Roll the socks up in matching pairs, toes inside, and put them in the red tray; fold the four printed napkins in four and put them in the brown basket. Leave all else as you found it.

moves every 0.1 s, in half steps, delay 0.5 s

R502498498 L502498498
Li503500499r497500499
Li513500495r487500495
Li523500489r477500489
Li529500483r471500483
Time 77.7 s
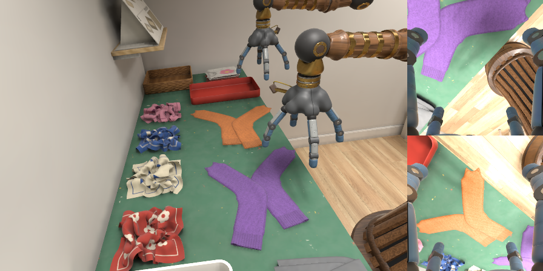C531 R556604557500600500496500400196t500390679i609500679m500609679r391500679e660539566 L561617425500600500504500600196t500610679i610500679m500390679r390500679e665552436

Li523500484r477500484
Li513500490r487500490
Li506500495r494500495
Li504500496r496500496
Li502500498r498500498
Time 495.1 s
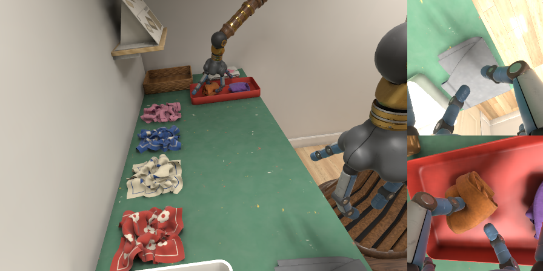C531 R498646620484597518563524426054t500463679i646500657m500537679r357500660e592520635 L563600341500600500595500531035t500527679i646500657m500473679r354500658e666538324

R506500498487502491500t500501500
R504504498496500496500
R502506500
R502504502
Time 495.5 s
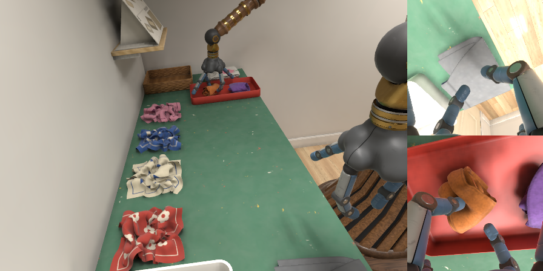C531 R499645618498600503562504422054t500463679i646500658m500537679r353500657e590523632 L563600341500600500595500531035t500527679i646500657m500473679r354500658e666538324

R502504502
hold
hold
R502498500
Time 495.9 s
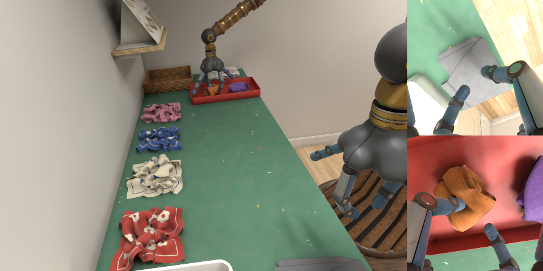C531 R499646618502600497562496422054t500464679i646500658m500537679r354500658e589524630 L563600341500600500595500531035t500527679i646500657m500473679r354500658e666538324

Rt500500501
R502496500
R502490500
R502482500t500499500
R502476502
R502474500
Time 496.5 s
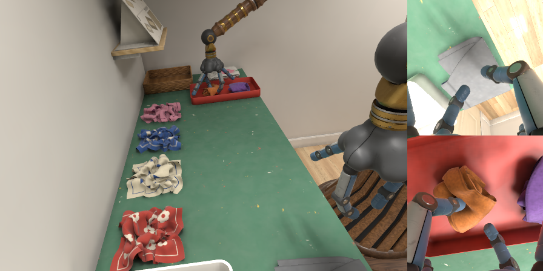C531 R499647618502600497562497421053t500464679i646500658m500537679r354500658e588525630 L563600341500600500595500531035t500527679i646500657m500473679r354500658e666538324

R502476498
R502476500
R502476502t500501499e496484502
R502476500
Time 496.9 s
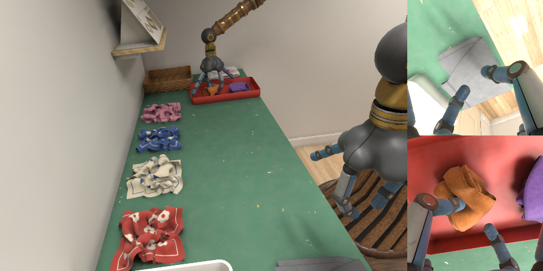C531 R499644618502600498562497421054t500463679i646500658m500537679r354500658e589523632 L563600341500600500595500531035t500527679i646500657m500473679r354500658e666538324

R502476500
R502478500
R502484500
hold
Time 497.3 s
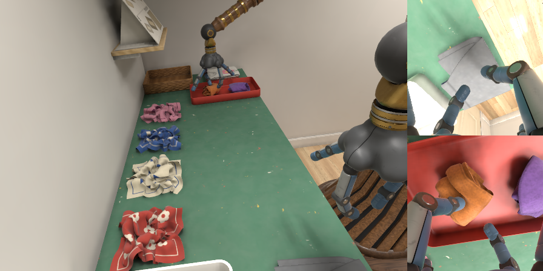C531 R499639618502600497562497421054t500463679i646500658m500537679r354500658e590519633 L563600341500600500595500531035t500527679i646500657m500473679r354500658e666538324

hold
hold
hold
R504498498 B501499500
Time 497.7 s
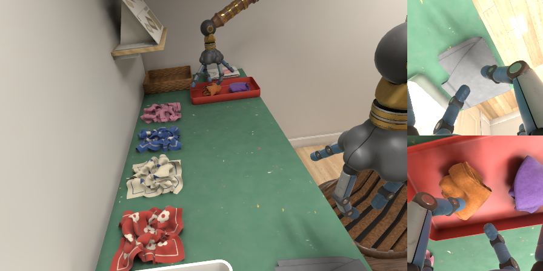C531 R499634618502600497562497421053t500464678i646500658m500537679r354500658e591517635 L563600341500600500595500531035t500527679i646500657m500473679r354500658e666538324

R506498496 B501498500
R506500494 B502496500
R508500492 B503495500
R509500489 B503494500
R509500487 B503493500
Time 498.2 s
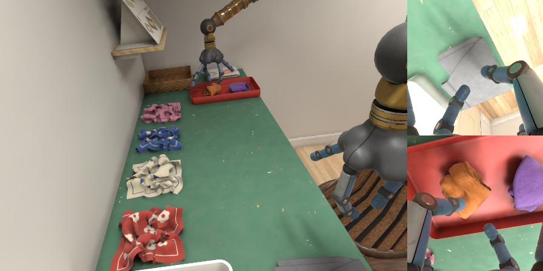C531 R499634617502600497562497421053t500464678i646500658m500537679r354500658e590517635 L563600341500600500595500531035t500527679i646500657m500473679r354500658e666538325

R511498485 B504492500
R513498483 B505491500
R515498481e498494500 B506490500
R515498479 B506489500
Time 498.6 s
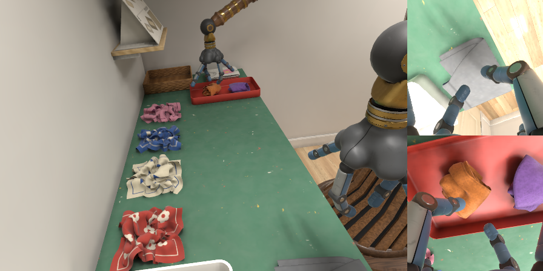C531 R499634617502600497562497421053t500464678i646500658m500537679r354500658e590517637 L562600343500600500595500531035t500527679i646500657m500473679r354500658e665538326

R515500479 B506488500
R519500477 B506487500
R519498477 B507487500
R519498475 B507487500
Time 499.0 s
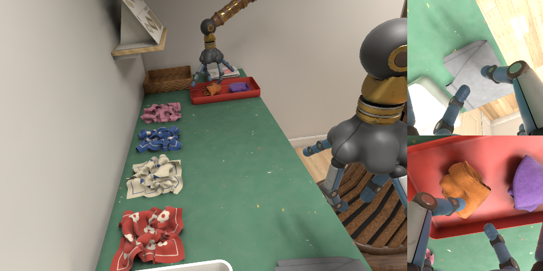C531 R499634617502600498562497421053t500464678i646500658m500537679r354500658e588516642 L560600346500600500595500531035t500527679i646500657m500473679r354500658e663538330

R518500473 B507486499
R518500471e496496498 B508486499
R518498473 B508486500
R518498473 B508485500
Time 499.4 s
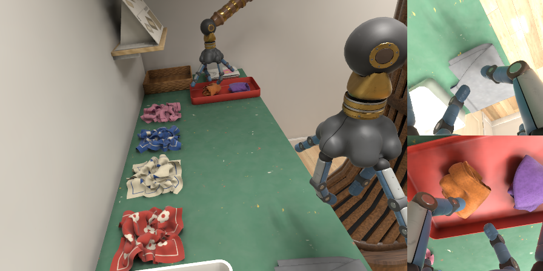C531 R500634618502600498562497421053t500464678i646500658m500537679r354500658e586515648 L556600352500600500595500531035t500527679i646500657m500473679r354500658e659538336

R520498473 B508485500
R520498473 B507485500
R520498473 B507486500
R520498473 B508486500
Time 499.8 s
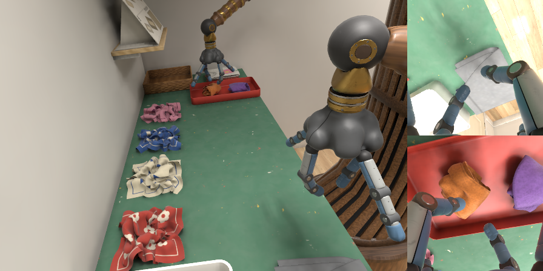C531 R499634617502600498562497421053t500464678i646500658m500537679r354500658e583514655 L552600358500600500595500531035t500527679i646500657m500473679r354500658e655538341

R518500475 B508486500
R516500475e494498496 B507487500
R516498475e494496496 B506488500
R517496477e494498496 B506488500
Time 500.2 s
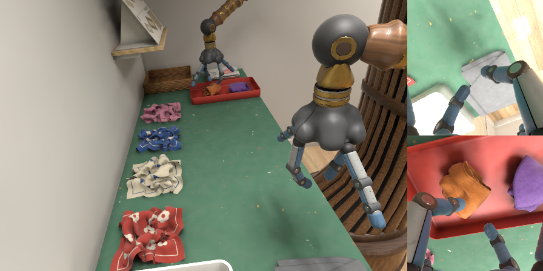C531 R500634618502600498562497421053t500464678i646500658m500537679r354500658e580514662 L549600364500600500595500531035t500527679i646500657m500473679r354500658e652538348

R519498479 B506488500
R515500481 B506489500
R513500481 B505490500
R511500483 B504492500
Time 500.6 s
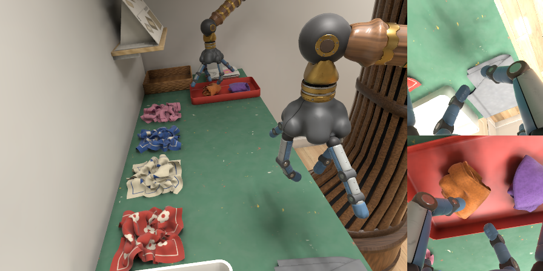C531 R499634618502600498562497421053t500464678i646500658m500537679r354500658e577514667 L545600370500600500595500531035t500527679i646500657m500473679r354500658e648538353

R511498485 B504493500
R511498487 B504494500
R509498489 B503494500
R506500494 B502496500
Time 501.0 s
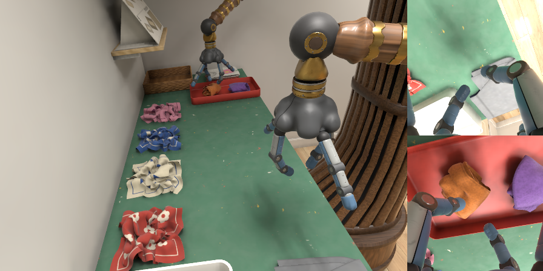C531 R500634618502600497562497421053t500464678i646500658m500537679r354500658e574514672 L542600375500600500595500531035t500527679i646500657m500473679r354500658e645538358

R504498496 B501497500
R504498498
hold
hold
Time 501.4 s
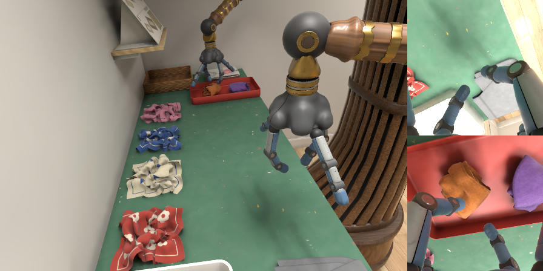C531 R500634617502600497562497421053t500464678i646500658m500537679r354500658e572514674 L540600377500600500595500531035t500527679i646500657m500473679r354500658e643538361

hold
hold
hold
R497494484500510502500t500503500m500496500 L482506531500512502500t500501500m500498500
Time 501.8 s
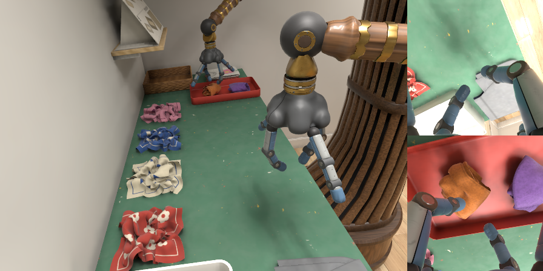C531 R500634618502600497562497421053t500464678i646500658m500537679r354500658e572514675 L540600378500600500595500531035t500527679i646500657m500473679r354500658e643538362

R492490468500520504500t500504500m500495500 L464512558498524502500
R490488461500522504500t500504500m500495500 L454516569498528502500t500501500
R490488463498522504500t500504500m500495500 L454516571498528502500
R490488463498522504500t500499500m500499499 L456516571498528502500e436500506
R492488462498522504500t500503499i498500502m500494498r502500501 L458514569500528502500e436498506
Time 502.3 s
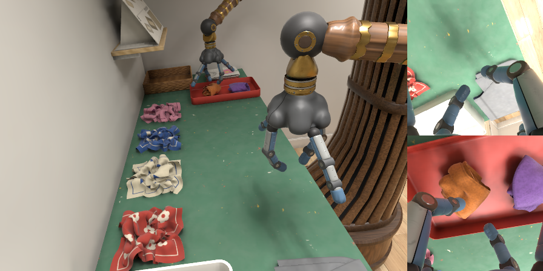C531 R500634617502600497561497421053t500464678i646500658m500537679r354500658e571514675 L540600378500600500595500530035t500527679i646500657m500473679r354500658e641538362

R492488460500522504500t500502500i500501500m500498500r500500499 L456514567500528504500e434502510
R492488460500522502500t500502499i499500500m500497499r500500499 L456516569500528504500
R490488463498522504500t500506497i497500503m500491496r503500503e479506481 L456514569498528502500
R490488463498522504500t500501501i502500498m500501501r499500499 L456514569498528502500
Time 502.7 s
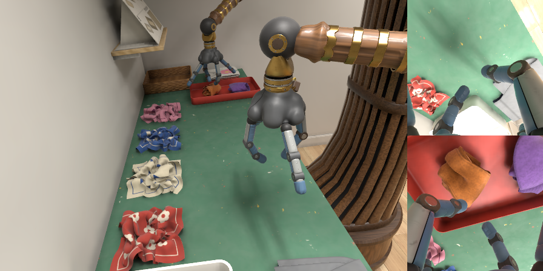C531 R497632609498600497546498411042t500469678i646500658m500531679r354500658e569516673 L529604394499600499600501509038t500528679i646500657m500471679r354500658e628540363

R490488463500522504500t500500501i503500497m500499500r499500500 L456514569500528504500
R492488462500522504500t500503499i499500500m500494498r504500504 L456514567500528504500
R492488460498522504500t500499501i502500498m500503502r499500499 L456514567498528504500
R492488462498522504500m500505502 L456514569498528504500e432496528
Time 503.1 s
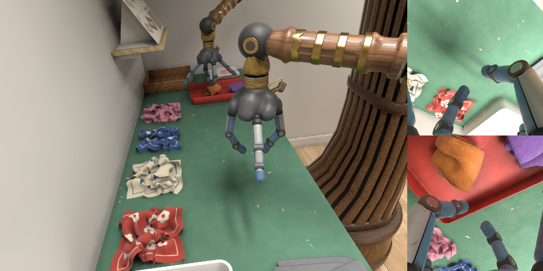C531 R494629600496600497530499405037t500471678i643500660m500527678r355500658e565518669 L519608409497600499599503487038t500528679i646500657m500471679r354500658e614540366

R490488463500522504500 L456516569500526504500e434496530
R488490461500522504500 L456516567500526504500
R481498459498520504500 L460518559498524504500
R475502455496520504500 L459518553498520504500
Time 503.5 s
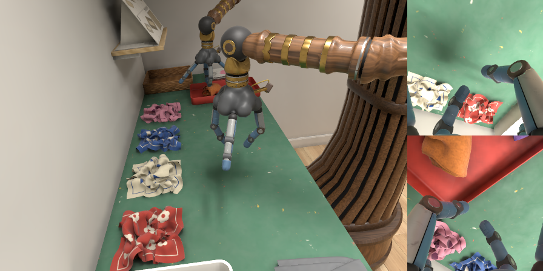C531 R491627592492600498513499401029t500474677i643500660m500522676r357500660e561520666 L509611424495600499594504466038t500528679i646500657m500471679r354500658e600541371

R473506452496522504500e469518460 L461520551498518502500
R473506452496522504500 L461520550498518504500
R473506452496520504500 L459520551498518504500
R473506454496520504500 L461520550498518504500e448498541
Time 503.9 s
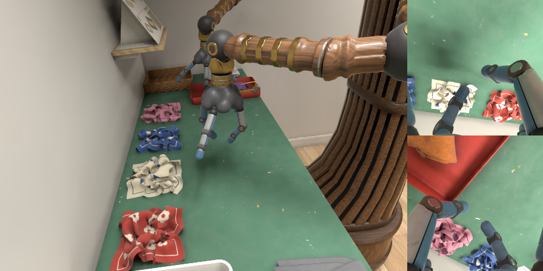C531 R488625583489599499496499400038t500471679i646500657m500529679r354500657e557523660 L499615439493600499585505447038t500528679i646500657m500471679r354500658e586540378

R473506454496522504500 L461520551498518504500e451496543
R473506454496522504500 L461520548498516504500e453500547
R473508454496522504500 L461520549500516504500e455502549
R473508454494522504500 L461520549498518504500
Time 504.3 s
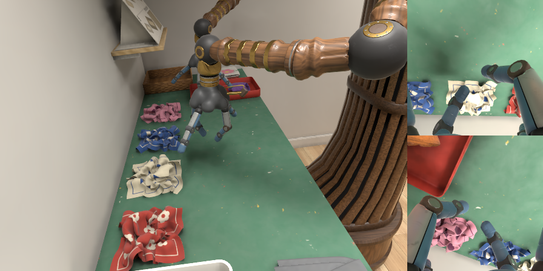C531 R481627573487599499479496402038t500471679i646500657m500529679r354500657e551527652 L489620450492600498576505435038t500528679i646500657m500471679r354500658e575541387

R473506454496520504500 L459520551498518504500
R471506454496520504500 L461520551498518504500
R473506452496522504500 L461520551498518504500
R473506452496522504500e479512447 L461520551498518504500
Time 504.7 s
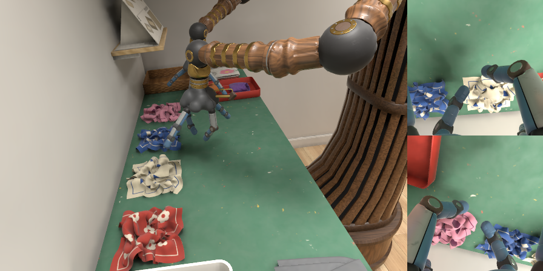C531 R474629562485599498464493407038t500471679i646500657m500529679r354500657e546532643 L480625461490600498567505426038t500528679i646500657m500471679r354500658e565540396

R471506452496520506500e479510445 L461520551498518504500
R475506455496518504500e483512449 L463518544498516504500
R486502473496512502500e490508467 L478508527
L495500508500502502500
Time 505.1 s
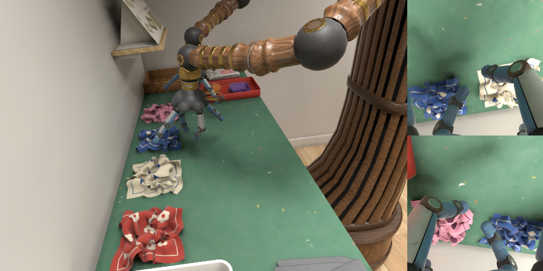C531 R467631552483598498449489415038t500471679i646500657m500529679r354500657e542536632 L471630473489599499555505417038t500528679i646500657m500471679r354500658e556541408

R504496500500500502500 L504496500
hold
hold
hold
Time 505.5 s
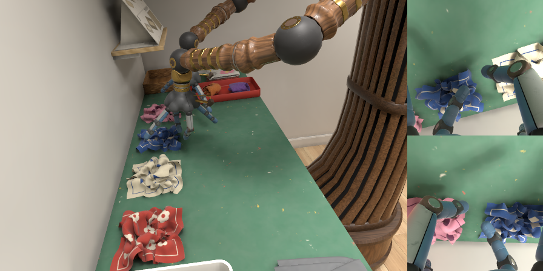C531 R461632542480598498437486424038t500471679i646500657m500529679r354500657e538538623 L462635483487599499544505411038t500528679i646500657m500471679r354500658e550540419

L500498498
L500498498
hold
hold
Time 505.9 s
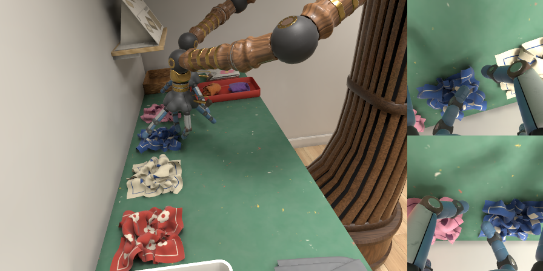C531 R461632542479598498436485424038t500471679i646500657m500529679r354500657e538538623 L462635483486599499544505410038t500528679i646500657m500471679r354500658e550540419

R491506491492502504500t500497500m500503500
R479514481484504507500t500492500m500508500
R475516478482504507500t500489500m500511500
R477516477480502507500
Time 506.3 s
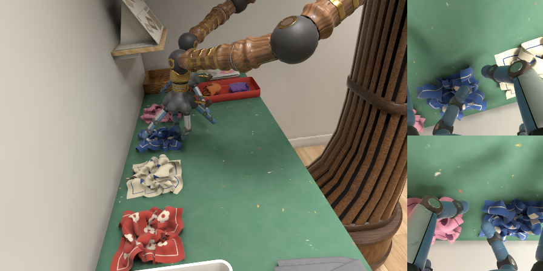C531 R461632542479598498436485424038t500471679i646500657m500529679r354500657e538538623 L461635483486599499544505410038t500528679i646500657m500471679r354500658e550540419

R477516477480502507500
R479516477480504507500
R477516477481504509500
R477516477483504509500
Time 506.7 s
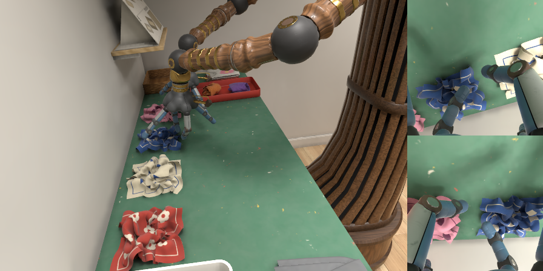C531 R458635539477597492435478427048t500466679i646500657m500533679r354500657e540541623 L462635483486599499544505410038t500528679i646500657m500471679r354500658e550540419

R477516477483504509500
R479516477482504507500e507520482
R487518485488502505500e503514482
R496518492e501510482
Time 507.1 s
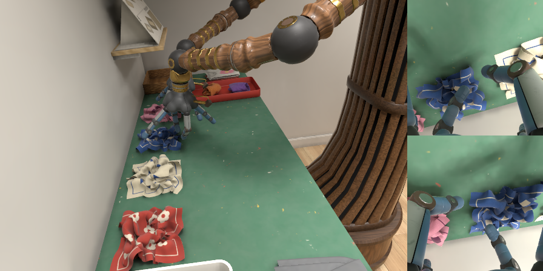C531 R452638534472594479435465432061t500460679i646500657m500540679r354500657e543547621 L461635483486599499544505411038t500528679i646500657m500471679r354500658e550540419

R498518496498500502500e499508482
R498518498
R500518498
R500518496
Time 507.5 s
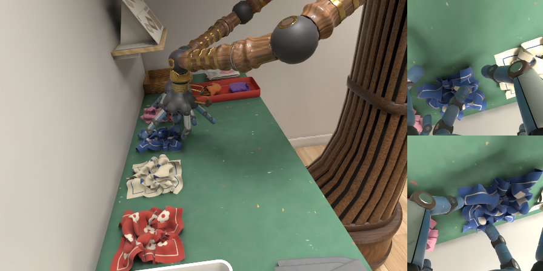C531 R446642529467589469435455439061t500460679i646500657m500540679r354500657e544551618 L461635483486599499544505411038t500528679i646500657m500471679r354500658e550540419

R500512496
R500506500
R502502500
R502502500
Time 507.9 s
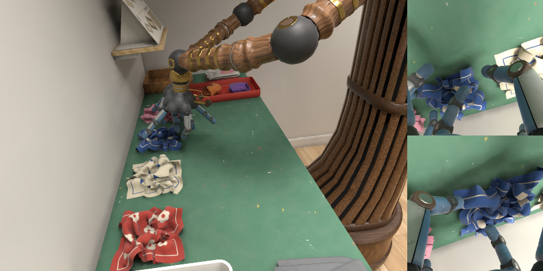C531 R445647528466588468436453439061t500460679i646500657m500540679r354500657e545553616 L461635483486599499544505411038t500528679i646500657m500471679r354500658e550540419

R502502500
R502502500
hold
hold
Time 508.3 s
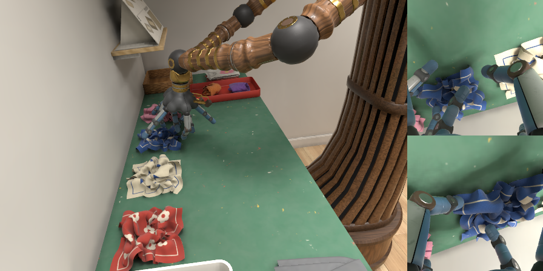C531 R444650527466588468436453439061t500460679i646500657m500540679r354500657e545554614 L461635483486599499544505411038t500528679i646500657m500471679r354500658e550540419

R508502503502500498500t500505500m500495500
R514504505504500496500t500511500m500489500
R518504507506500496500t500511500m500488500
R519502509506500496500t500502499i499500501m500496498r501500501
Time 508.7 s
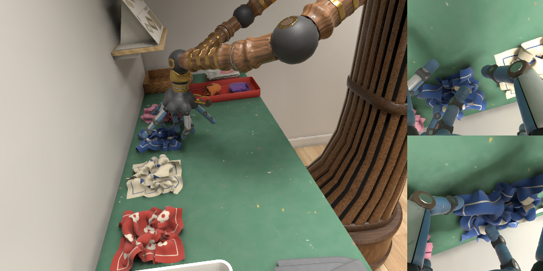C531 R444651527466588468436453439060t500460679i646500657m500540679r354500657e545554614 L462635483486599499544505410038t500528679i646500657m500471679r354500658e550540419

R519502511506500494500t500506497i495500504m500490496r504500503
R519502509506500494500t500501500i500499500m500499500r499500500
R519502509506500494500t500505499i499500501m500494498r501500502
R519502511506500496500t500507498i494500505m500490496r505500504
R519500511506500496500t500510495m500485493r507500506
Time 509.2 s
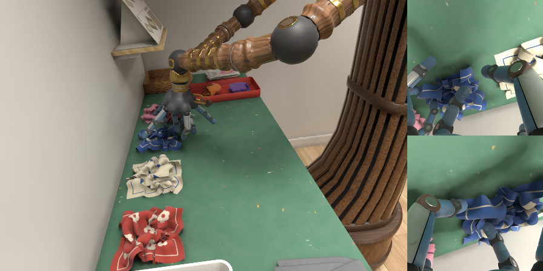C531 R447652528469590471434457438040t500471679i646500657m500530679r354500657e545554614 L461635483486599499544505411038t500528679i646500657m500471679r354500658e550540419

R519500509506500494500t500497502i503500497m500505503r497500497e492490493
R516500507506500494500t500496502i505500496m500506503r492500493e489488489
R512500505504500494500t500493504i506500495m500510506r495500496
R510498501502500496500r495500496
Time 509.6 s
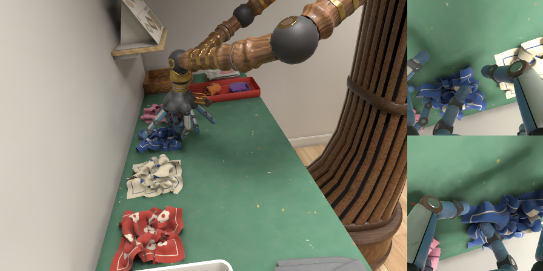C531 R451653531473593474433462436032t500474677i644500659m500525677r354500658e545554615 L461635483486599499544505411038t500528679i646500657m500471679r354500658e550540419

Ri501500499m500503502r495500496
Rt500498501
Rt500498501
Rt500497501
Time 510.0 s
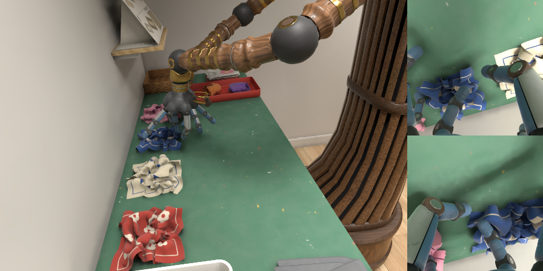C531 R454653533476595478431468435029t500475677i644500659m500524677r359500662e544552616 L461635483486599499544505411038t500528679i646500657m500471679r354500658e550540419

R500494502496500506500
R498486500491500511500
R498482500487500513500
R498482500487500515500t500501500
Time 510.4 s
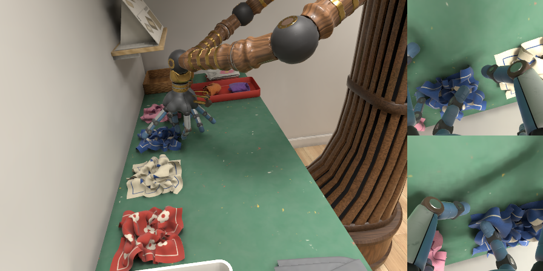C531 R455653533477595478431469435033t500474678i646500658m500527679r355500658e544552615 L461635483486599499544505411038t500528679i646500657m500471679r354500658e550540419

R494488496489500511500
R490494493492500506500
R486496493494500506500
R485496491494500506500
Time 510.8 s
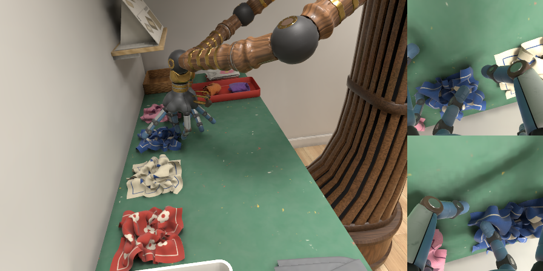C531 R454651532473593474433463436036t500472679i646500658m500527679r354500657e547554620 L461635483486599499544505410038t500528679i646500657m500471679r354500658e550540419

R486496493494500506500
R486496495494500506500
hold
R500496498
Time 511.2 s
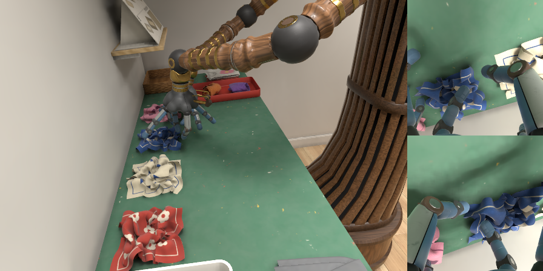C531 R452649531466589468436454439035t500473679i646500658m500527679r354500657e549556622 L462635483486599499544505411038t500528679i646500657m500471679r354500658e550540419

hold
hold
hold
hold
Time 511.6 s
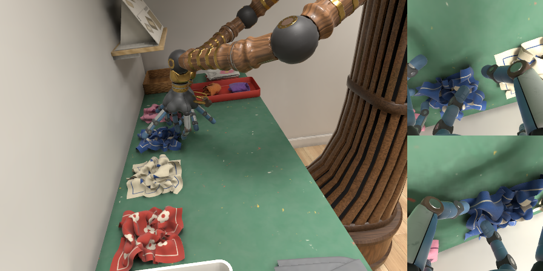C531 R448649530463586465438449441035t500473679i646500658m500527679r354500657e550557621 L461635483486599499544505411038t500528679i646500657m500471679r354500658e550540419

R502504500
R502508498
R502508498
R502506500e491496489
R502504498
R500502498
R500502498
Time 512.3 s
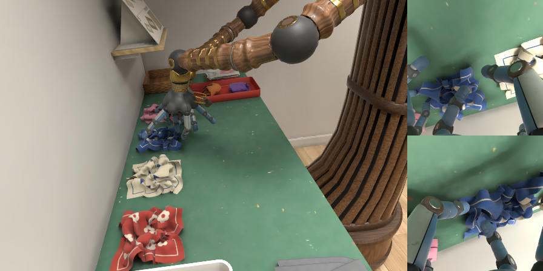C531 R448650530463586465438448441035t500473679i646500658m500527679r354500657e550557620 L461635483486599499544505411038t500528679i646500657m500471679r354500658e550540419

R500502498
R500502498
R500502498
hold
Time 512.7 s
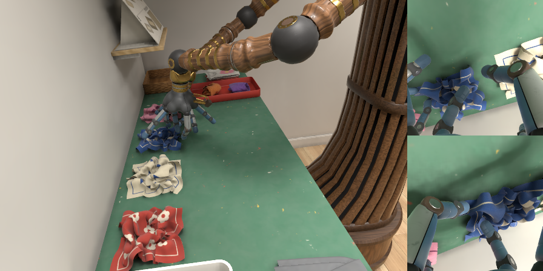C531 R448651529463586465438448441035t500473679i646500658m500527679r354500657e549557619 L461635483486599499544505411038t500528679i646500657m500471679r354500658e550540419

hold
R508502502
R514502503502500500500t500498501
R516500505502500498500
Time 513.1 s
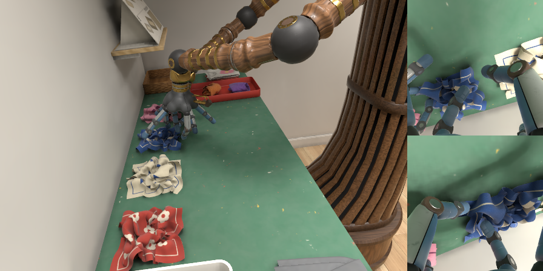C531 R447652529463586465438449441034t500474678i646500658m500527679r354500657e549557618 L462635483486599499544505410038t500528679i646500657m500471679r354500658e550540419

R516498507502500498500t500496502
R518500507502500498500t500495502
R518500505504500498500
R516500505t500495502
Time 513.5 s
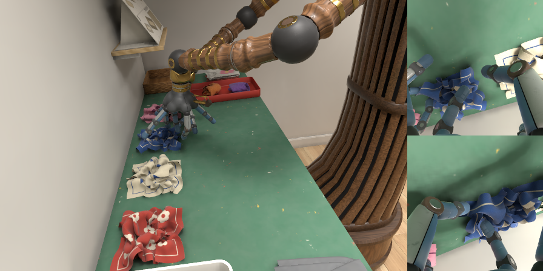C531 R448652529463586465438449441032t500475678i646500658m500527679r354500657e549558619 L461635483486599499544505410038t500528679i646500657m500471679r354500658e550540419

R516500507502500496500
R517502509502500496500t500495502
R516502507502500498500
R518502505502500498500t500494503
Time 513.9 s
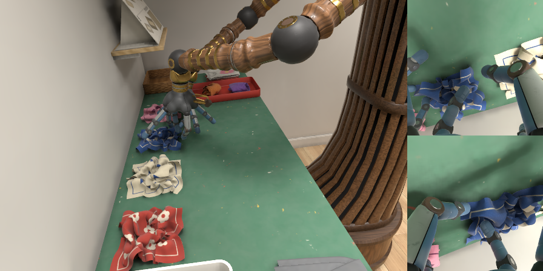C531 R451652530464587466437451440033t500475678i646500658m500527679r354500657e551558621 L462635483486599499544505411038t500528679i646500657m500471679r354500658e550540419

R518500505502500498500t500493503
R512500505502500498500
Rt500493503
R502502500
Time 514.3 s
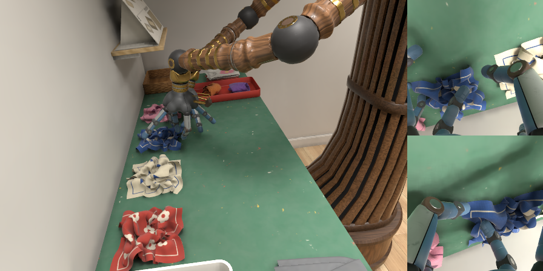C531 R454653532465588468436453440033t500475678i646500658m500527679r354500657e552558623 L461635483486599499544505411038t500528679i646500657m500471679r354500658e550540419

Rt500492503
R502502500502500498500
R502502500506500494500e477484481
R502504500511500489500t500491503
